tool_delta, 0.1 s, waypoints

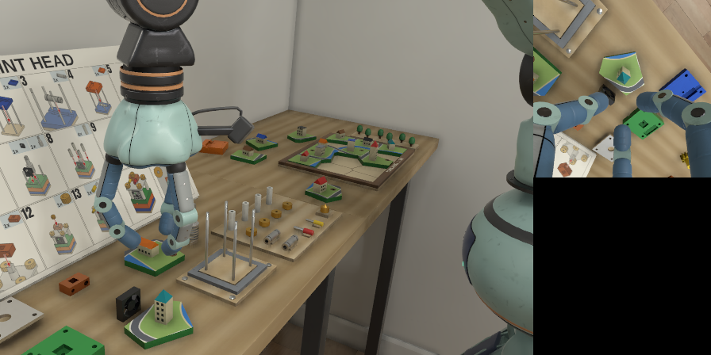R -102 258 477, 1 100 1, -27 1 -96, 32, tips 0 -24 147, 21 12 146, -21 12 147. Base. Camera 380, 2 36 93, 100 -7 0

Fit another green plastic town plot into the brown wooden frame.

R500499509499500500501t500500499i500500500m500500499 B500500500
